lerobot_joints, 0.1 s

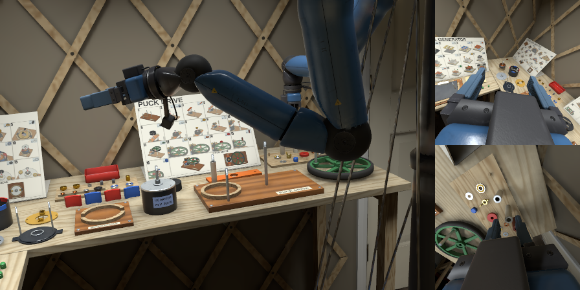R joints 31 38 50 0 -88 -69, 570 -505 123, 0 0 -100, 63 -78 0, 34. L joints 25 -17 137 1 -42 -1, 480 403 382, 89 41 -20, 42 -91 0, 94. Torso joints 834. Base. Camera -379 986 531, 65 -72 -26, -75 -66 -7
{"right_j1.pos": 30.5, "right_j2.pos": 38.2, "right_j3.pos": 49.5, "right_j4.pos": -0.1, "right_j5.pos": -87.8, "right_j6.pos": -69.3, "right_grip.pos": 36, "left_j1.pos": 25.4, "left_j2.pos": -16.8, "left_j3.pos": 137.1, "left_j4.pos": 0.8, "left_j5.pos": -42.2, "left_j6.pos": -0.7, "left_grip.pos": 100, "t1.pos": 833.5, "forward.pos": 0.0, "left.pos": 0.0, "turn_left.pos": 0.0}

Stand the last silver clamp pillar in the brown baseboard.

{"right_j1.pos": 28.8, "right_j2.pos": 38.6, "right_j3.pos": 49.0, "right_j4.pos": -0.1, "right_j5.pos": -87.7, "right_j6.pos": -61.0, "right_grip.pos": 36, "left_j1.pos": 25.3, "left_j2.pos": -16.7, "left_j3.pos": 137.1, "left_j4.pos": 0.8, "left_j5.pos": -42.2, "left_j6.pos": -0.6, "left_grip.pos": 100, "t1.pos": 833.5, "forward.pos": -0.1, "left.pos": -0.1, "turn_left.pos": 0.0}
